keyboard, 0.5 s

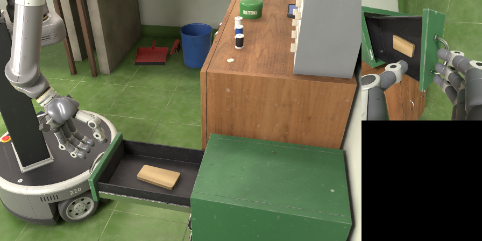R -306 729 898, 58 80 -15, -77 60 20, 54, tips 0 -40 176, 30 37 178, 0 38 178, -30 38 178. Camera 859, -3 59 81, 100 5 0

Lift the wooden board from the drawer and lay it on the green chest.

> d25 r17 s7 i5 e8 l2 z24 thumb 0 -12 0 index 0 12 0 middle 0 12 0 ring 0 12 0
